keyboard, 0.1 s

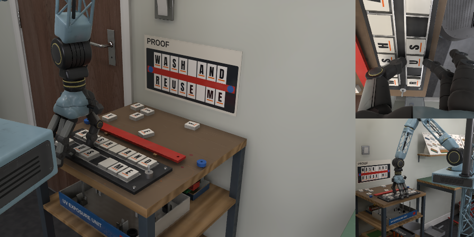R -275 489 921, 0 100 0, -63 0 -78, 39, tips 0 -33 176, 30 94 176, 0 30 177, -30 94 176. Base. Camera 524, 1 40 92, 100 -2 0

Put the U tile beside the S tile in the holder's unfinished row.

-
